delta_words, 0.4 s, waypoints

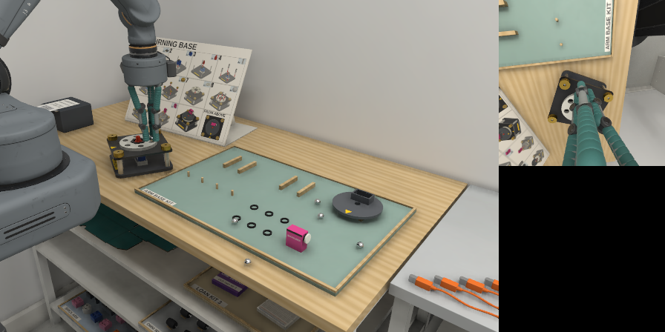R -242 410 1028, 1 100 0, -5 0 -100, 12. Camera 1319, 0 43 90, 100 -1 0

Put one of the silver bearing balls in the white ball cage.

R left 52 up 6 away 75 ccw 10 close 12
